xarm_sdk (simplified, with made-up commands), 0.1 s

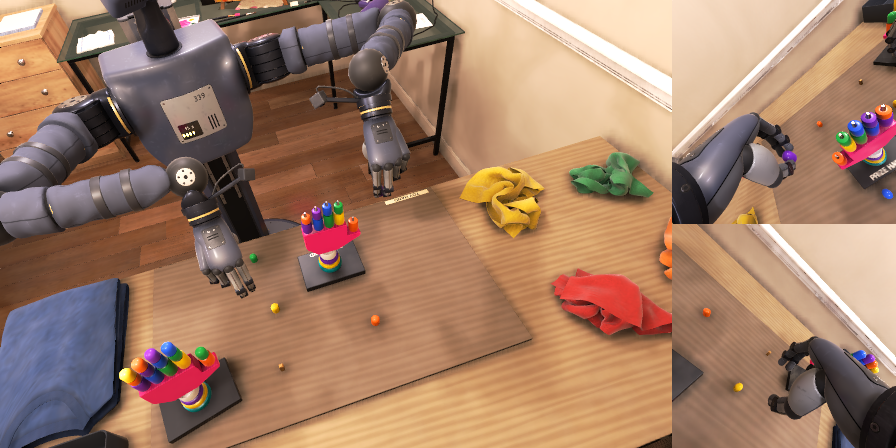R 526 -61 177, 5 0 -100, 100 -7 5, 47, tips 15 16 124, 24 78 125, 6 77 125, -10 40 66, -21 39 60. L 536 259 259, 5 -1 -100, -96 29 -5, 11, tips 15 -32 124, 23 -58 125, 6 -58 125, -10 -42 56, -22 -41 51. Base. Camera 995 -27 811, -59 23 -77, 48 87 -10
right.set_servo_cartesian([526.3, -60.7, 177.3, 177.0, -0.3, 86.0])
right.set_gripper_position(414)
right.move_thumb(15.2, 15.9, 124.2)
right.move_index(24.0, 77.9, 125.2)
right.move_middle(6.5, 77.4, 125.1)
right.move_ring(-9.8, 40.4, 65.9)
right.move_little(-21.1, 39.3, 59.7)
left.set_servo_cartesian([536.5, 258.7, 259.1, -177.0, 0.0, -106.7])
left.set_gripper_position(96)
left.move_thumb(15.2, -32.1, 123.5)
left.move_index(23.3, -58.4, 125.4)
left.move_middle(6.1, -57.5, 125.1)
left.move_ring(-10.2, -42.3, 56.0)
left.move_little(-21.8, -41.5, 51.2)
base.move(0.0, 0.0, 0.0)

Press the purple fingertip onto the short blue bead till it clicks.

right.set_servo_cartesian([526.3, -60.5, 177.4, 177.0, -0.3, 86.0])
right.move_thumb(15.3, 16.0, 124.2)
right.move_index(24.0, 78.0, 125.2)
right.move_middle(6.5, 77.6, 125.0)
right.move_ring(-9.9, 40.3, 65.7)
right.move_little(-20.7, 39.4, 59.8)
left.set_servo_cartesian([524.2, 223.9, 294.0, -177.1, -0.1, -106.8])
left.set_gripper_position(0)
left.move_thumb(16.4, -43.8, 120.2)
left.move_index(22.1, -51.6, 123.2)
left.move_middle(5.8, -51.1, 122.3)
left.move_ring(-10.4, -42.5, 55.9)
left.move_little(-21.4, -41.5, 51.1)
